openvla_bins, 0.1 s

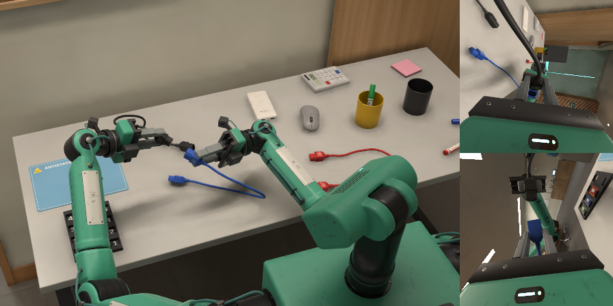R -81 13 1668, -79 27 -54, -33 56 76, 27. L -185 -40 1666, 81 -12 58, 35 -69 -64, 27. Base. Camera 1349, 1 -73 -68

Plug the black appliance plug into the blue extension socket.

127 126 128 119 129 130 42 129 129 128 129 128 127 0 128 128 128
